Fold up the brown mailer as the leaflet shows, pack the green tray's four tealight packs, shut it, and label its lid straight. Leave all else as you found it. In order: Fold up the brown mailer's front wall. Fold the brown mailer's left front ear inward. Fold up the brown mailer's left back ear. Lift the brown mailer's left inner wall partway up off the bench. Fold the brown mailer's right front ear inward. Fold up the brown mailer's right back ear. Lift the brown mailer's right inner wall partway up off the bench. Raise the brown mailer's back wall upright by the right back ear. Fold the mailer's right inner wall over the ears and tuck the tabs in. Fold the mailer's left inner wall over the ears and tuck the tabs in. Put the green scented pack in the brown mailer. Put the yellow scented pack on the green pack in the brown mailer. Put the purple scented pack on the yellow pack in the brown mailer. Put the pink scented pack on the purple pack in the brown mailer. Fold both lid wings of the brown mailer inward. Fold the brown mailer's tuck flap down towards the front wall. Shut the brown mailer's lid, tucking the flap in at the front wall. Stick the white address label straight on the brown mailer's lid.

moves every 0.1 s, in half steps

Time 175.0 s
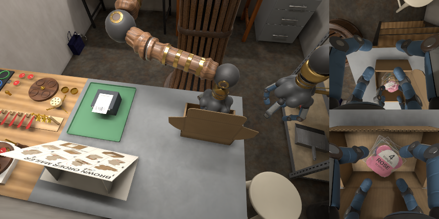C560 R546692344500600500555500417087t500447679i553500679m500553679r447500679e456607395 L610671339500600500554500416070t500545679i545500679m500456679r455500679e691563394

R457480519494470494500t500512500i488500500m500488500r512500500e444484519 L482480483t500487500i488500500m500512500r513500500
R446476522492466493500t500512500i488500500m500488500r512500500e430482527 L476476477t500487500i488500500m500512500r513500500
R445476524492464493500t500512500i488500500m500488500r512500500e432486531 L477476476t500488500i488500500m500512500r513500500
R448476523492464493500t500512500i488500500m500488500r512500500e436486533 L479478477t500494500i493500500m500506500r506500500
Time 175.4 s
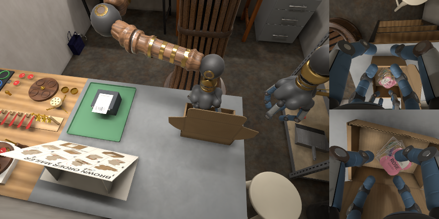C560 R536688349505600495574493433060t500461679i540500679m500541679r460500679e441604401 L606666334500600500554500416042t500529679i532500679m500468679r469500680e687561390

R450478523492464493500t500512500i488500500m500488500r512500500e436486535 L482478476t500495500i494500500m500506500r506500500
R450478523494464494500t500511500i488500500m500488500r512500500 L482478476t500497498i496500498m500504498r505500498
R449476522494464494500t500503499i495500498m500495498r505500498 L481478478t500492496i490500495m500511495r512500495
R451474518492464493500t500501500i498500500m500498500r502500500 L477480476501500503500t500498499i498500499m500502499r503500499
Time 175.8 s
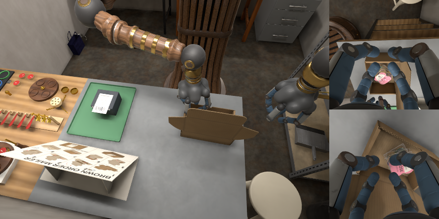C560 R527683352510599491588487454036t500473679i528500679m500529679r471500679e427600409 L602662329500600500554500416031t500524678i526500678m500474678r475500679e683560387

R452474516492464493500t500501500i499500500m500499500r501500500 L477482476501500507500t500502501i500500501m500500501r498500501
R455474511494466494500t500505499i494500499m500494499r506500499e454480536 L479486477501500510500i503500503e486512488
R458474506494466494500t500501500i499500500m500499500r501500500e461480533 L480492479503500511500
R461472501492464493500t500501499i498500499m500498499r502500499e462484534 L480494482504500514500
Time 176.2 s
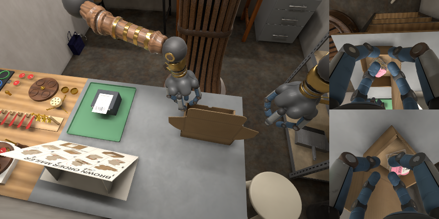C560 R517678355518598489596481480030t500476678i525500678m500525678r475500678e415596418 L597659323494600502554505416029t500524678i525500679m500476678r476500678e681562385

R460472498492464493500t500504499i495500498m500494498r505500498 L482496483502500513500
R462470494492464493500t500501500i499500500m500499500r501500500 L485496487502498513500
R465468492492464493500t500503499i495500498m500495498r505500498 L485498489504498514500
R466468490494464494500t500497502i502500502m500503502r498500502 L486498488504500514500
